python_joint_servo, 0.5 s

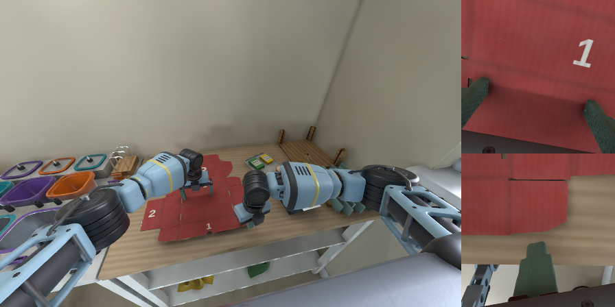R joints 79 38 -91 114 69 -85 63, 368 -140 909, 1 0 -100, 25 -97 0, 0. L joints 80 0 -85 41 74 -79 42, 566 44 875, 0 0 -100, 1 -100 0, 109. Torso joints 511. Base. Camera 101 -16 1450, 78 -15 -61, -19 -98 0
right.servo_j([1.370, 0.657, -1.580, 1.986, 1.212, -1.478, 1.099])
right.gripper.move(0.000)
left.servo_j([1.401, -0.001, -1.492, 0.714, 1.296, -1.378, 0.742])
left.gripper.move(0.109)
torso.move(0.511)
base.move(0.000, 0.000, 0.000)

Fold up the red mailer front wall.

right.servo_j([1.429, 0.544, -1.653, 1.970, 1.230, -1.457, 0.588])
left.servo_j([1.383, -0.025, -1.501, 0.660, 1.290, -1.353, 0.713])
left.gripper.move(0.110)
torso.move(0.510)
